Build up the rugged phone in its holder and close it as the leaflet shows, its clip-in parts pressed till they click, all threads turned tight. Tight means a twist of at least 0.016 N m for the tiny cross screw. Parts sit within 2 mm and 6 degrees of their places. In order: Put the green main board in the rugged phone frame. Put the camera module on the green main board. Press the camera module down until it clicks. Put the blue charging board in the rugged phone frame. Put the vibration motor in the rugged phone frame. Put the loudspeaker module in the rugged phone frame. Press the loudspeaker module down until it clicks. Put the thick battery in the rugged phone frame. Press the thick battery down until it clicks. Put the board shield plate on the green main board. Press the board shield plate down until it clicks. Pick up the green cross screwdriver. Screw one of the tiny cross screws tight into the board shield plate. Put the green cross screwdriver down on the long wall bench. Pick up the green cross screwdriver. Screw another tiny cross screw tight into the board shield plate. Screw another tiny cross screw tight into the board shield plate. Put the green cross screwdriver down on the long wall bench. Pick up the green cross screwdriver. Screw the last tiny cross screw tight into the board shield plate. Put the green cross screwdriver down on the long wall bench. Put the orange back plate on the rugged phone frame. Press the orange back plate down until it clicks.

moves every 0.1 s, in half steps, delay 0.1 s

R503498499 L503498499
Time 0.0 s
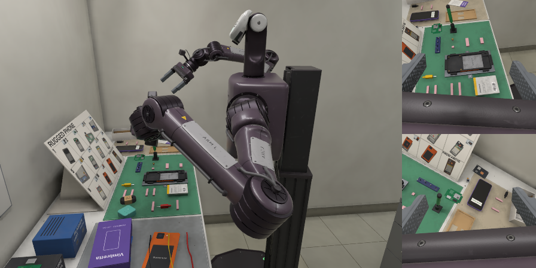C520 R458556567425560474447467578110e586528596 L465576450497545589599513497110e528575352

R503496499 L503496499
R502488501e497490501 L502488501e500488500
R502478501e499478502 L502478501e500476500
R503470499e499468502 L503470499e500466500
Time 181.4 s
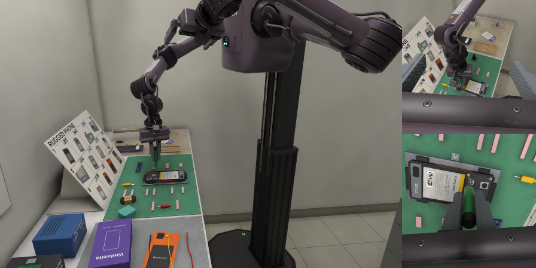C520 R454616489500600500407500463014e460521558 L489506451457545578590513542110e590506392

R500508504
R502516505
R502512505
R501506503
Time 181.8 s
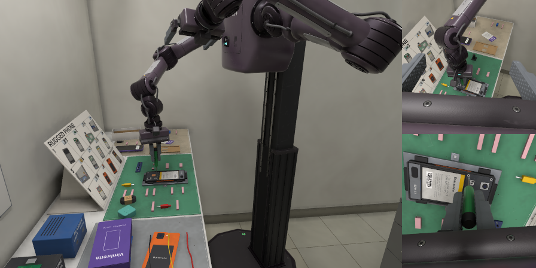C520 R455619489501600500407500463014e461522558 L489506451457545578590513542110e590506392

R501506503
R501506503
R501504503
R501504503
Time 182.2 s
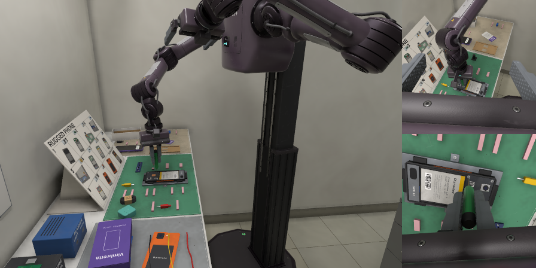C520 R454620489500600500407500463014e461523558 L489506451457545578590513542110e590506392

hold
hold
hold
R503490503
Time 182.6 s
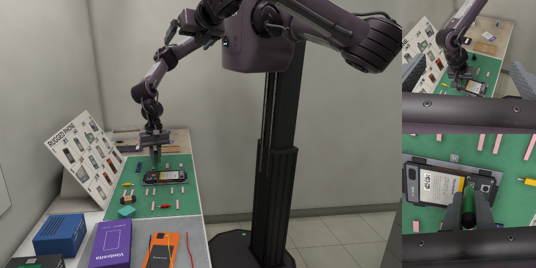C520 R454621489500600500407500463014e461523558 L489506451457545578590513542110e590506392

R503482503
hold
hold
R501500503
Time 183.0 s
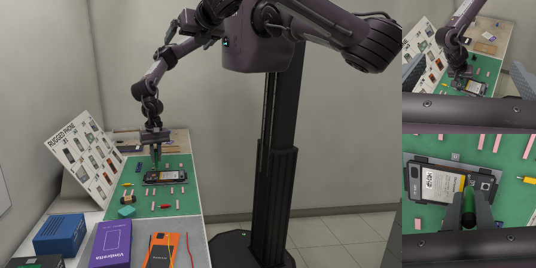C520 R455619489500600500407500463014e461522558 L489506451457545578590513542110e590506392

R501504503
R501506503
R502504501
R501504503
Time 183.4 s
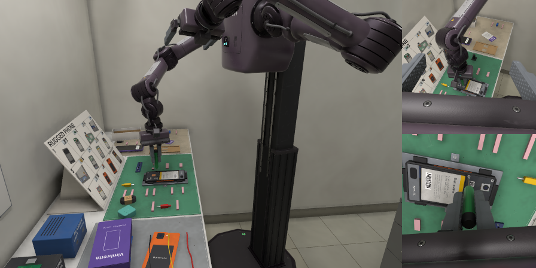C520 R454620489500600500407500463014e461523558 L489506451457545578590513542110e590506392

R503504503
R503502503
hold
hold
R501490503
